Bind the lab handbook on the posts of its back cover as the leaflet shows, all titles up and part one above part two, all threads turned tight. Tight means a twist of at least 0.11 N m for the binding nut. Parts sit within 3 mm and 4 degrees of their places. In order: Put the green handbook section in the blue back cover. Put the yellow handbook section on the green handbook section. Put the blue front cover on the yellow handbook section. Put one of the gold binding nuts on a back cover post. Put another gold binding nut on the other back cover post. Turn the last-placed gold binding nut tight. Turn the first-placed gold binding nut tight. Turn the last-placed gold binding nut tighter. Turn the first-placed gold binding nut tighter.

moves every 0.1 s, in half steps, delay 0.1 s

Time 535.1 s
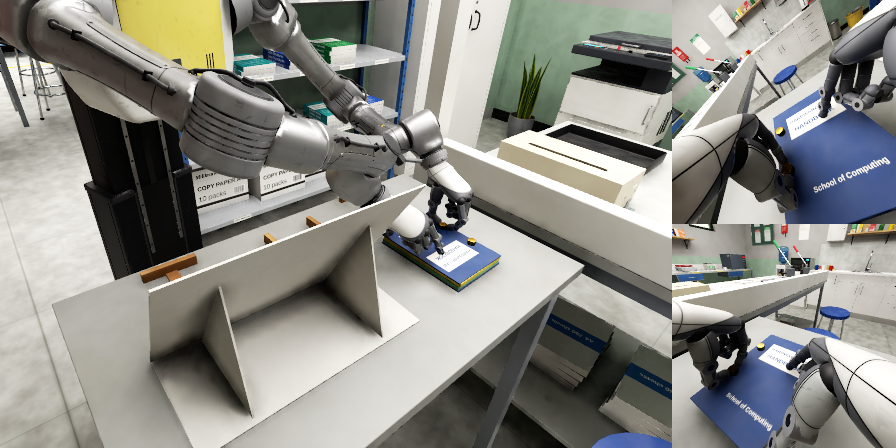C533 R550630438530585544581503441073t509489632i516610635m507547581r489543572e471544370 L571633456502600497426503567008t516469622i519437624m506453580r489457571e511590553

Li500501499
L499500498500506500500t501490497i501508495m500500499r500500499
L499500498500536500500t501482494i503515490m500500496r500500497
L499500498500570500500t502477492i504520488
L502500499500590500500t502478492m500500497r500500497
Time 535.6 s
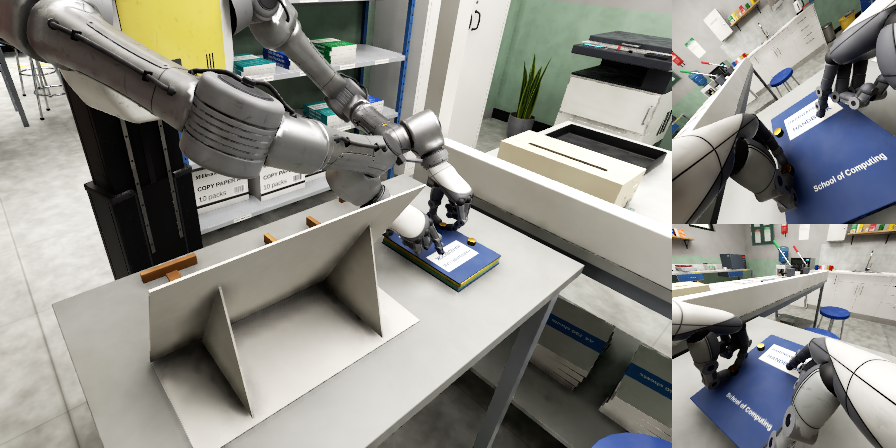C533 R550630438530585544581503441073t509489632i517610635m507547581r489543572e471544370 L571633455502600497433503574005t517467622i519439623m507453579r489457570e513588554

L502498499500594500500t502479492m500500497r500500497e580392508
L502500499500592503500t502479492m500500497r500500497
L500498500500590503500t502480493m500500497r500500497e563436460
L501498502500592503500t502480493m500500497r500499497
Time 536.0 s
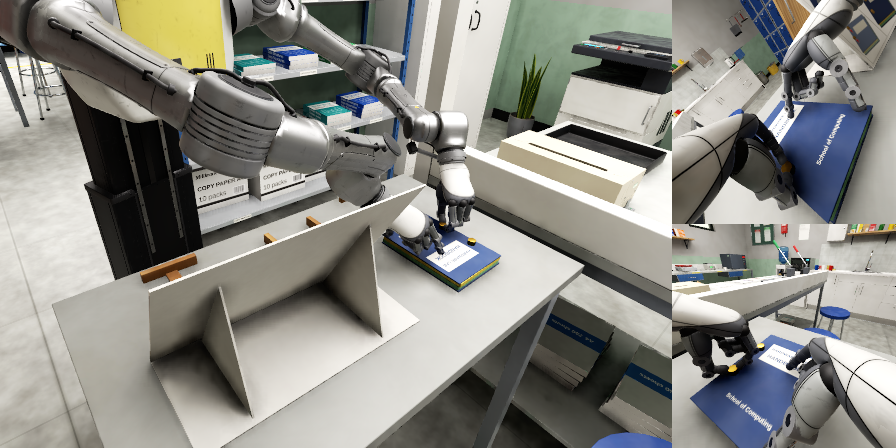C533 R550630438530585544581503441073t509489632i517609635m507547581r489543572e471544370 L571633455501600497499503600003t517465621i520439623m507453574r489457566e531564554

L497498500500590503500t501482493i504520488m500500497r500499497
L496498501500568503500t501483494m500500497r500499497
R493522501 L494498502500542503500t500484494m500500497
L495498504501526502500t500484494m500499498r500499498
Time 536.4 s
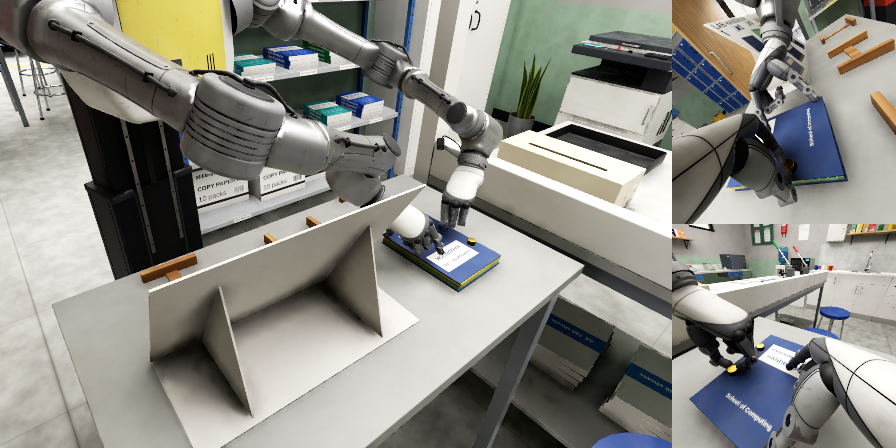C533 R550630438530585544581503441073t509488632i517609635m507547581r489543572e471544370 L572633454499600497547503588001t518463621i519439623m507453570r489456563e536562545

L497498505501518502500t500484493m500499498
Lt500484493r500498499
L497498505500504500500t500484493
Lt500484493
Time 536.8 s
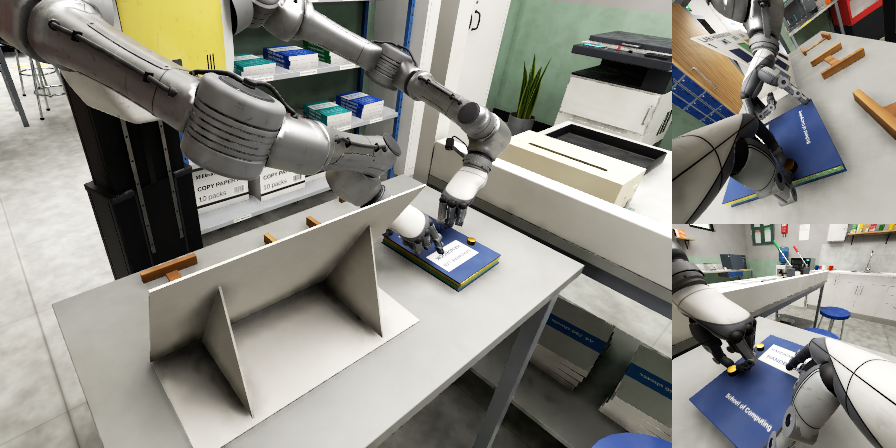C533 R550630438530585544581503441073t509488632i517609635m507547581r489543572e471544370 L571633454498600497558504581001t518462621i519439623m507452568r489454560e538562541

Ri496489502 Lt500484493
Lt500484493
L497498500t500484493i504521488
Lt500484493
L498498501t500484493
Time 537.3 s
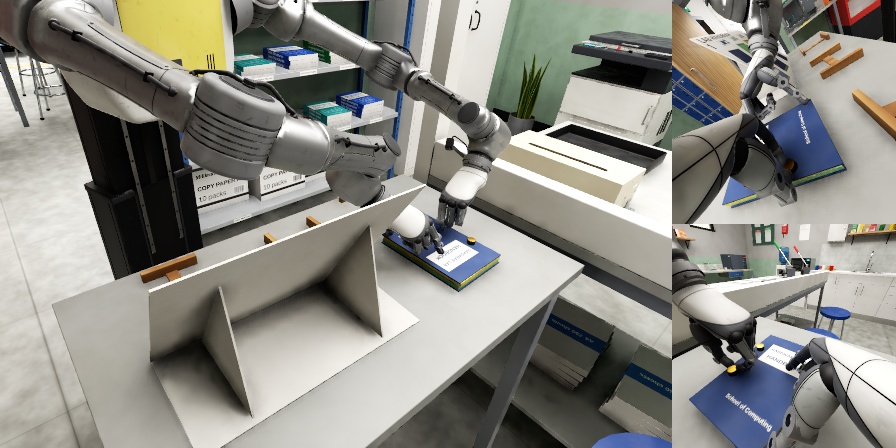C533 R550630438530585544581503441073t509488632i517609635m507547581r489543572e471544370 L571633454498600497559504581001t518463621i519439623m507452568r489453560e538562541

Lt500483493
Lt500483493
L497500503t501484494i503517490
Ri494490501 Lt501485495
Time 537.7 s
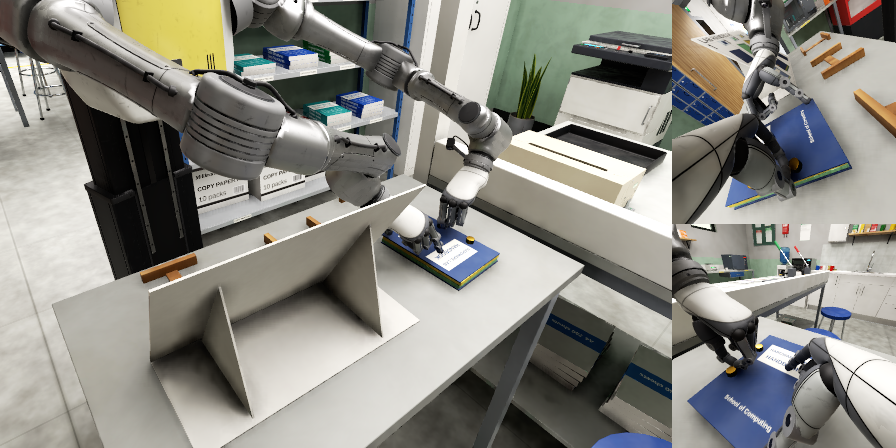C533 R550630438529585544581503442074t508488632i518607636m507547581r489543572e471544370 L572632454498600497559504581000t519457619i521446620m507452568r489453560e538562540

Lt503487495
hold
Lt503487494i504515490
Ri494490501 Lt503488494i504514490
Lt501494497i502506495m500500502r500501502
Lt499507501i500490501m500501508r500501506
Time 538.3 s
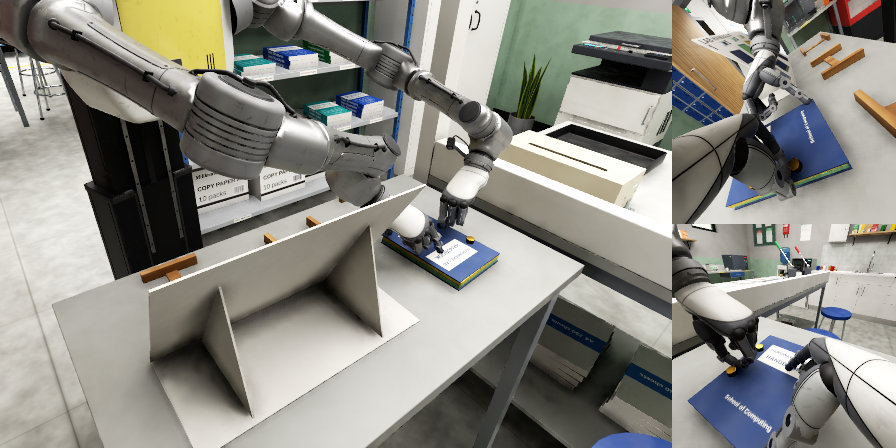C533 R550630438529585545581502442074t508488632i517608636m507547581r489543572e471544370 L572632454498600497559504581000t519457619i520447621m507452568r489453560e538562540

Ri493490501 Lt497516503i498479503m500501507r500504508
Lt497517503i497479504m500502509r500503508
R494520500 Lt498511502i497485503m500500506r500501506
L499500498t500503500i499496500m500500505
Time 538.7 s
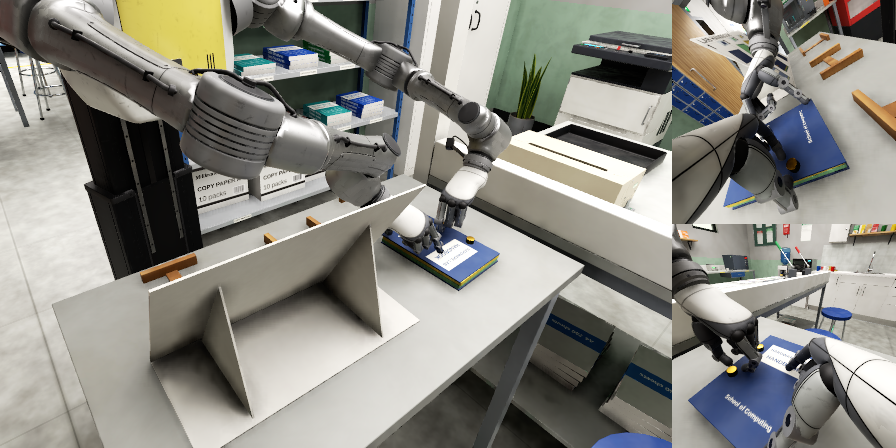C533 R550630438529585544582502442074t509488632i517608635m507547581r489543572e471544370 L571632454498600497559504581017t516473622i519425624m507454578r489457570e538563541

Ri494489501 Lt500499500i499501499
R493522498 Li499503499
Lt500498500i500502500
Li500502500
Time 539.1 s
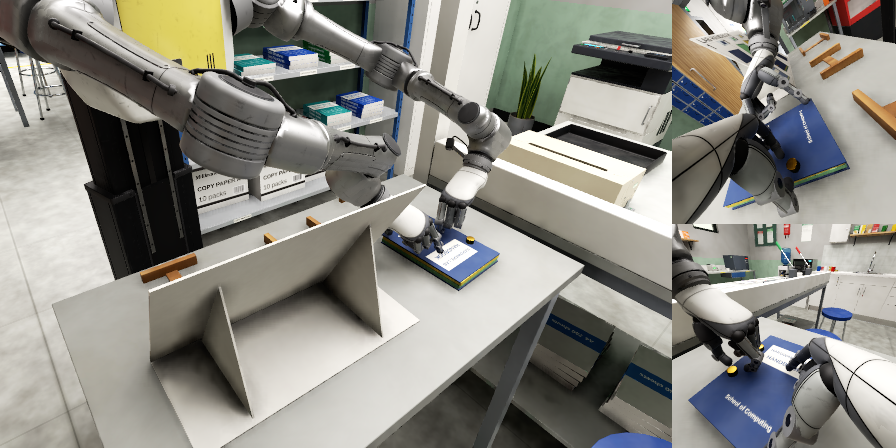C533 R550630438529585545582502442074t508488632i517608635m507547581r489543572e471544370 L571633454498600497559504581016t516472622i518427623m507453580r489456572e538563540

hold
hold
Lt500499500
Li500501500
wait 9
Ri493489501
hold
hold
hold
hold
hold
L494498505
L491498511
Ri494489501 L489498512
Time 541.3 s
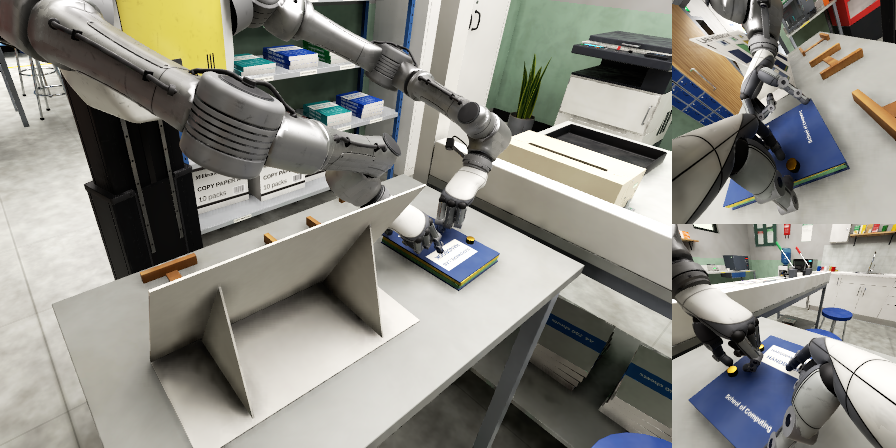C533 R550630438529585545582502442074t508488632i516608635m507547581r489543572e471544370 L571633454498600497559504581013t516470622i518428623m507453580r489456572e538563541

L489498509500494500500
L491500505501460502500
L497500503501422502500
L498500504500400500500
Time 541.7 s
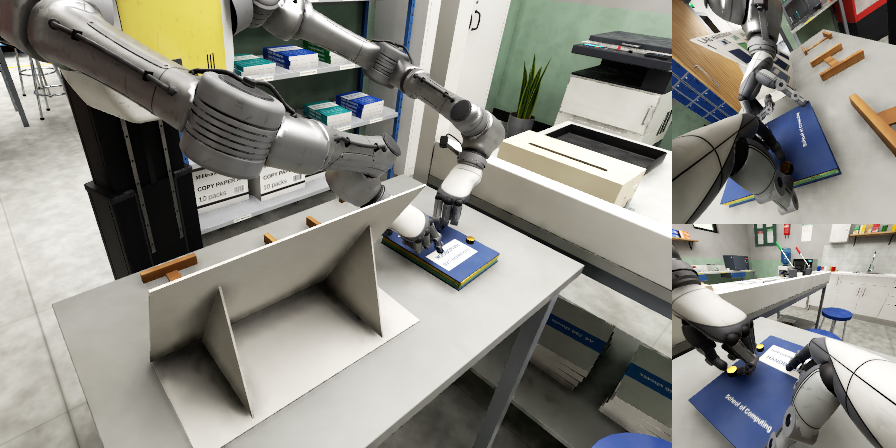C533 R550630438529585545582502442074t508487632i516608635m507547581r489543572e471544370 L569632457498600497550503586013t516470622i518428623m507453580r489456572e536562546

L497498503499396498500
L495498497496398498500e438558548
L493498495496398498500
L495500497497396497500
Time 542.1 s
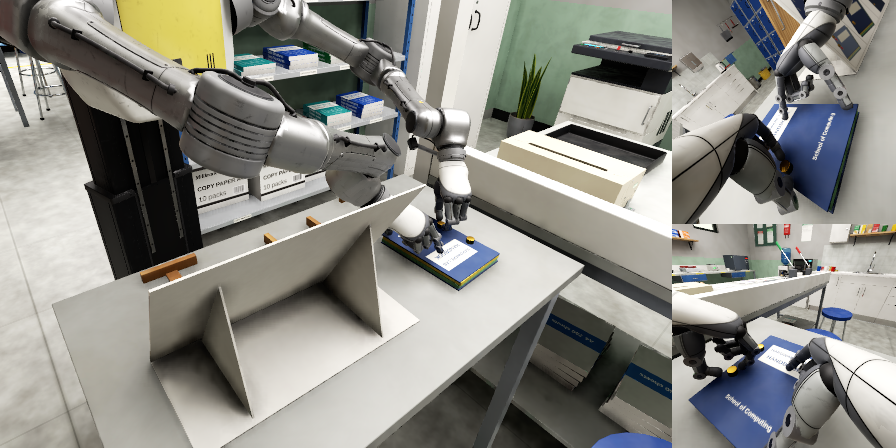C533 R550630438529585545582502442074t508488632i516608635m507547581r489543572e471544369 L569632457499600498482502598013t516470622i518428623m507453580r489456572e527566560

L499500498500402497500
L500500500500436497500
L500500500500472497500
hold
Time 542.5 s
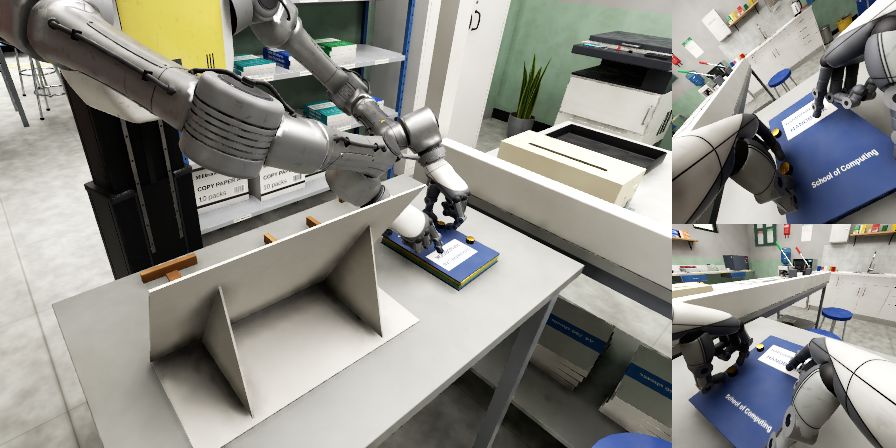C533 R550630438529585545582502442074t508488632i517608635m507547581r489543572e471544370 L569632457501600497428503569013t516470622i518428623m507453580r489456572e513586556

hold
hold
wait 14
L499498496t500499500i500501500
L500498494t500496500i500504500
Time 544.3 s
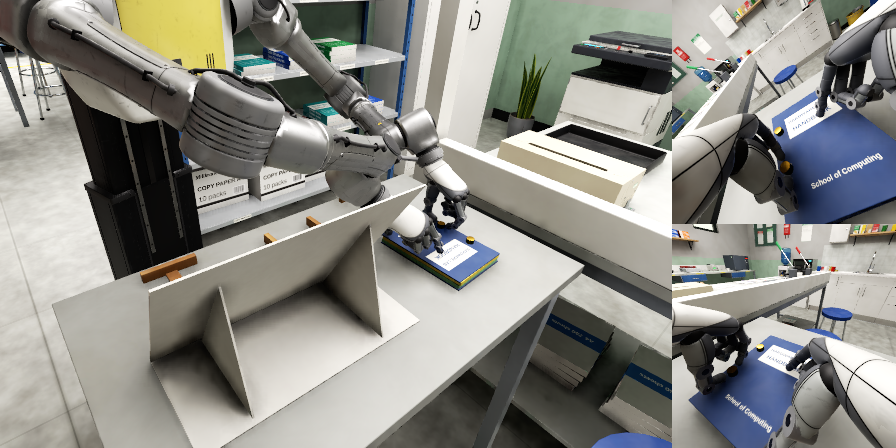C533 R550630438529585545582502442074t508488632i516608635m507547581r489543572e471544370 L569632457502600497426504567013t516470622i518428623m507453580r489456572e512588556

L502498496
L500498497t501496500i501505500
Lt501496500i501505500
Lt500501500
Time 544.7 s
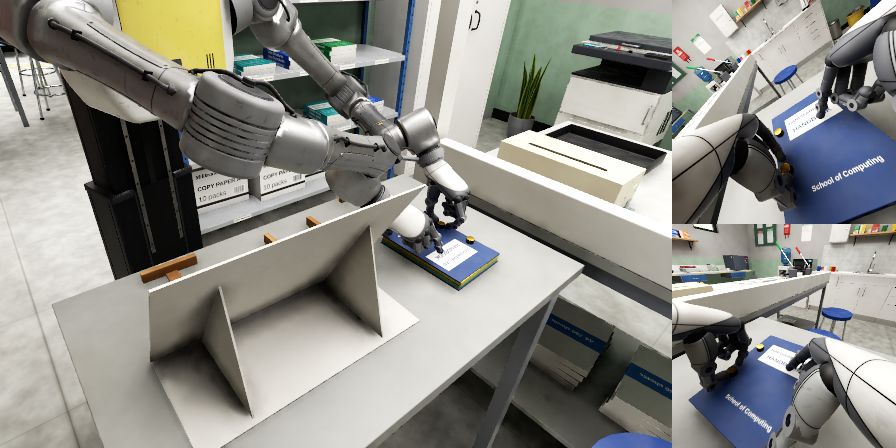C533 R550630438529585545582502442074t508488632i516608635m507547581r489543572e471544370 L569632457502600497426504567007t517466622i518433624m507453580r489456572e512588555

Lt500501500i500505500
Lt500499500i499500500
Lt501490497i501508496m500500498r500500498
Lt502484495i503513493m500500496r500500497
Lt501487496i502511494r500500497
